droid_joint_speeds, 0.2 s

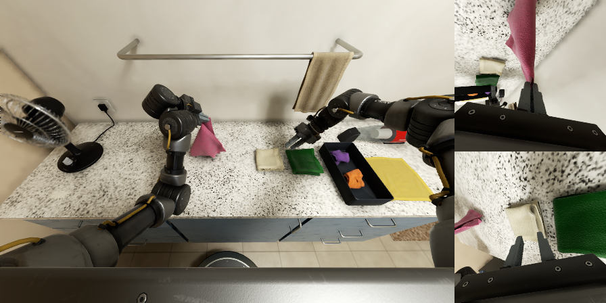R joints 91 38 -117 64 -48 40 -55, 621 -307 368, -2 52 -85, 2 -85 -52, 28. L joints 40 -11 -12 109 49 -115 -101, 620 88 532, 53 -49 -69, 85 32 43, 3. Torso joints 810. Base. Head 0 50. Camera 127 0 915, 64 0 -77, 0 -100 0

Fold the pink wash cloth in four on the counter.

[-0.18, -0.07, -0.04, -0.15, 0.15, 0.01, -0.03, 0.74, 0.00, 0.00, 0.00, 0.00, 0.00, -0.01, 0.00, 0.98, 0.092, 0.000, 0.000, 0.00, 0.00, 0.00]
